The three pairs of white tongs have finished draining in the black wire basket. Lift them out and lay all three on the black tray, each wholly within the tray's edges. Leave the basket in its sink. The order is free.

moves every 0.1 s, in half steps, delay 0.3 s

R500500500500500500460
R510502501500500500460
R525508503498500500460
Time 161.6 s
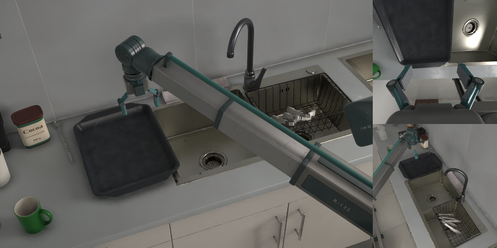C543 R450753544500600500595500531096e469703530

R551514505496502501460
R576522508494504503460
R602530510494506503460
R623536511492506503468
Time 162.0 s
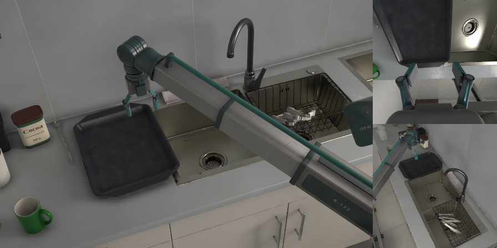C543 R452754544500600500595500531071e470704530

R633540514490506503500
R638542520490506503500
R638542523490506503500
R639544527490506503500
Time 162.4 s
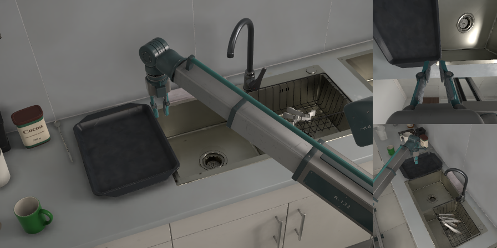C543 R468759546498600496596503528018e485708532

R638544532490506503500
R636544536490506503500
R635542540490506503500
R633540544490504503500
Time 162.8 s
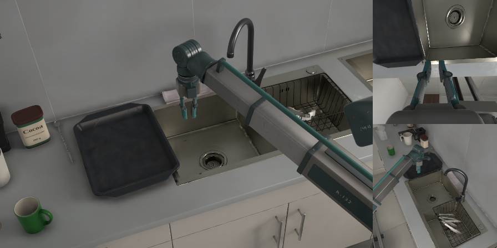C543 R491766550496599490597507525018e508715537

R630542551490506503500
R629542555492506503500
R627542559492506503500
R625542562492506501500
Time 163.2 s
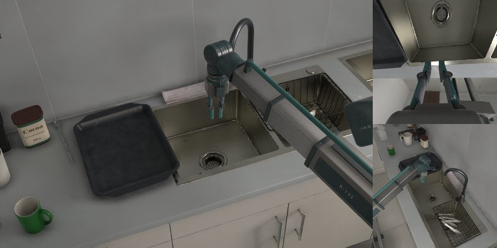C543 R513773556493599485597510521018e529721544

R624542566490506501500
R621542570490506501500
R619540577490506503500
R618540579492506503500
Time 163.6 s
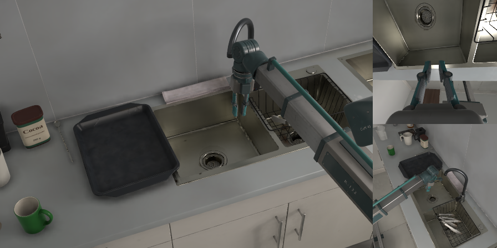C543 R534780566490598480598513517018e549728554

R614542583492506503500
R611540586492504503500
R607540590492504503500
R607540592492504503500
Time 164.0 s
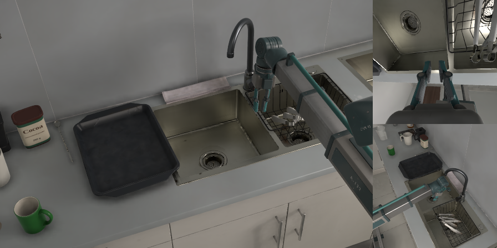C543 R554787578488596475598516513018e568735568

R607540592492506501500
R607544588490506501500
R602544579492506501500
R594542568492506503500
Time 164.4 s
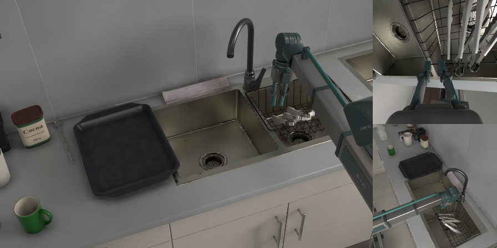C543 R572793593485595471598519510018e584741583

R577536550494504503500
R557526535
R535516519498502500500
R517508510
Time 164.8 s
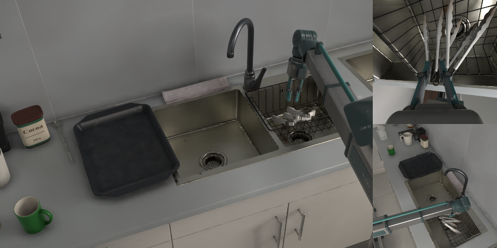C543 R589801606482593467598521505018e600748599

hold
hold
hold
R500516498504500499506
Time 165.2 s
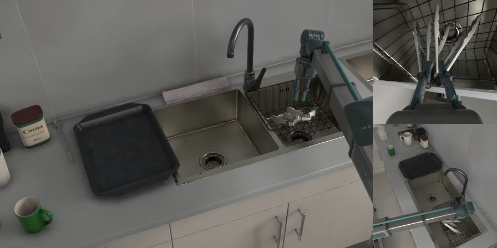C543 R595803610481592466598521504018e608752604

R499532494506500499500
R499548490508502499500
R496554486508502499500
R494552487
R492548485
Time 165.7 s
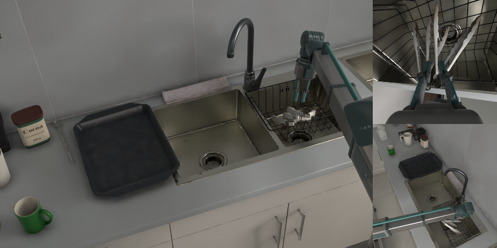C543 R595805609481593467598521504018e608753603

R492538489
R495528491
R497518494
hold
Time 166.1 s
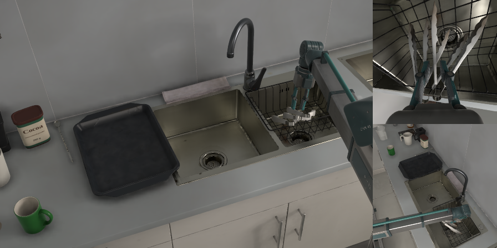C543 R594814607482594470598520504024e607760599

hold
R500500500500500500476
hold
hold
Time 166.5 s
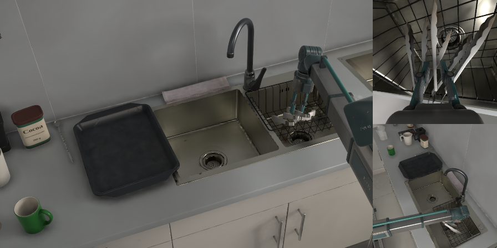C543 R593818606482594471598520504024e606764598

hold
hold
hold
R500498500
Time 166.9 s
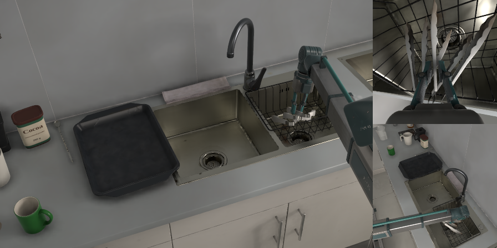C543 R593818606482594471598520504010e606764598

R500486502
R501470504
R503452504502500500500
R504440501504500499500
R505434491512500498500
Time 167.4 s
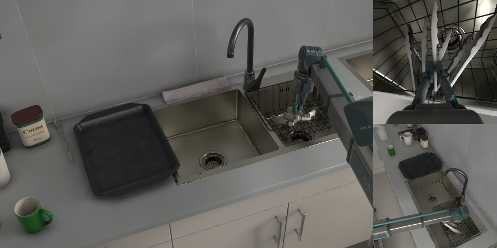C543 R593817606482594471598520504007e606763598

R505436477520498495500
R507442461529498492500
R507446451535498491500
R509450446539498491500
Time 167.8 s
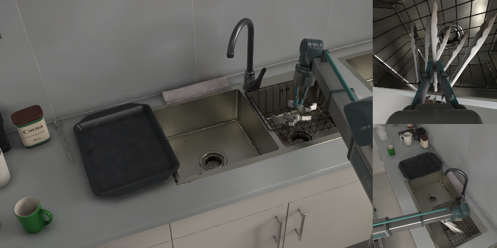C543 R594809606482594473598520504007e607755597

R509450444541498490500
R509452444541498488500
R509452444539498489500
R509456448537498491500
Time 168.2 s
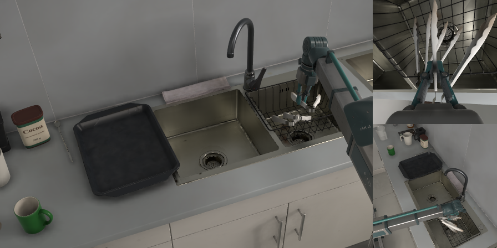C543 R595799599486599490599515509007e606745580

R506460455533500491500
R505470465525500494500
R503478475518500496500
R502488488
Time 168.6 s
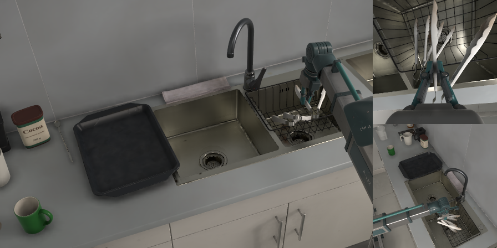C543 R596791590492599512599506512007e604738559

hold
hold
hold
R484500498502498500500
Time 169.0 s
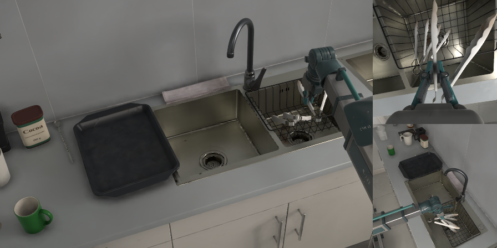C543 R597787585495597524599502513007e604736547

R465500495502494500500
R432500491502490500500
R408502488502488500500
R381502484502484500500
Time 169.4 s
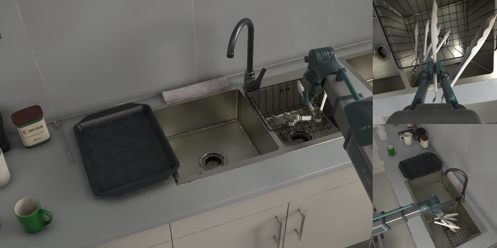C543 R596787585495597525599502513007e604736547

R364502482502482502500
R356502481502480502500
R352502482502480502500
R352502482502478502500
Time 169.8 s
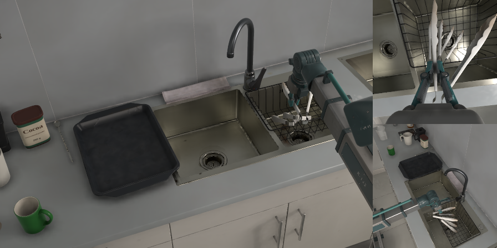C543 R581787583494596526598501520007e593736545

R352502480502478502500
R352502480502478502500
R352502480502480502500
R352502482502480502500
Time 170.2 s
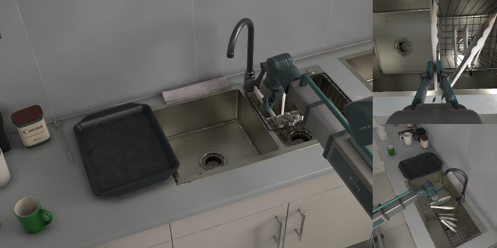C543 R556788580490596526595501532007e574737543

R352502482502480502500
R352502482502480502500
R352502480502478502500
R352502480502478502500
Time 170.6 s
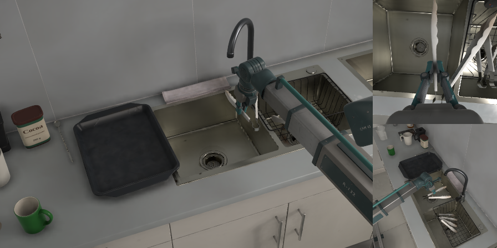C543 R532788577487596526590501543007e554737541

R352502480502478502500
R352502480502480502500
R352502480502480502500
R352502482502480502500
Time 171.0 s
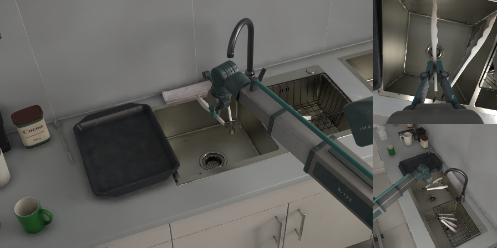C543 R507788574483595525585501553007e535737540

R352502482502480502500
R352502482502480502500
R352502480502480502500
R352506480502480502500
